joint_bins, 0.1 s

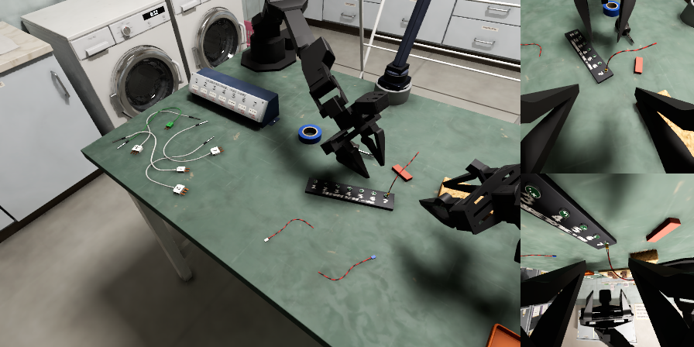R joints 59 48 58 39 34 -53, 348 158 67, 3 76 -65, -100 4 0, 50. L joints 6 5 122 51 67 59, 361 293 98, -11 -71 -69, -99 15 0, 66. Camera 809 360 557, -42 -54 -73, -73 68 -8

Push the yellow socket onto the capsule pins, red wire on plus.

127 122 134 129 128 126 190 128 128 128 128 128 128 255
